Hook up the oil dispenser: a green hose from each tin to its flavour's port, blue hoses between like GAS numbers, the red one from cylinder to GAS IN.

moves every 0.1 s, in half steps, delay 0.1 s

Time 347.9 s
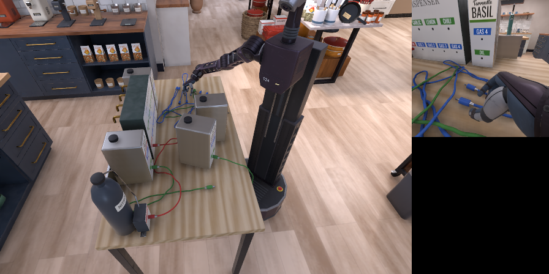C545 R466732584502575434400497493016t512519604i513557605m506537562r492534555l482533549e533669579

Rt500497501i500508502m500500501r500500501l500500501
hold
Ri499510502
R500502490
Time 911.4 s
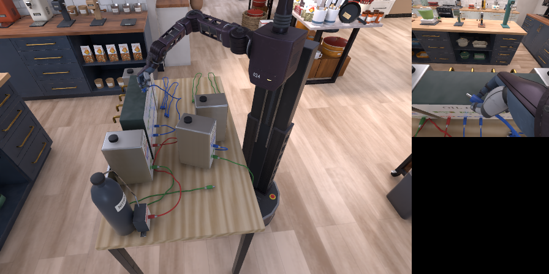C545 R423657489509582443406526523004t514528604i513551606m505538552r492536547l482535543e486600557

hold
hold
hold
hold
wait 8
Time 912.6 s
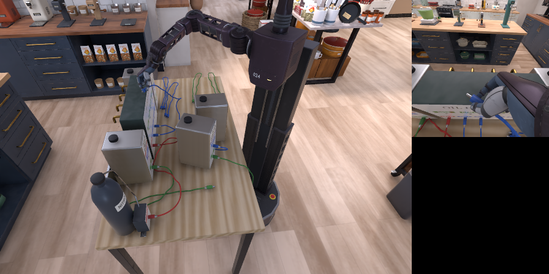C545 R423657489509582443406526523004t514528604i513551606m505538552r492536547l482535543e486600557

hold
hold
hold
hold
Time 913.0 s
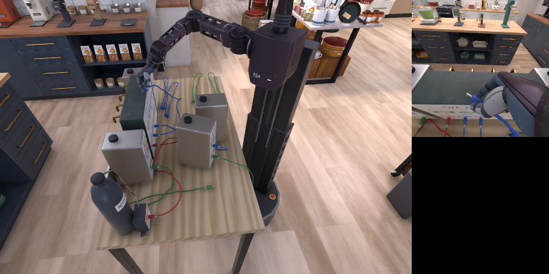C545 R423657489509582443406526523004t514528604i513551606m505538552r492536547l482535543e486600557

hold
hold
Rt501515495
hold
hold
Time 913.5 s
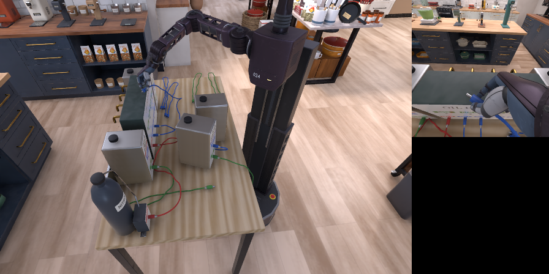C545 R423657489509582443406526523004t514528604i513551606m505538552r492536547l482535543e486600557

hold
hold
hold
hold
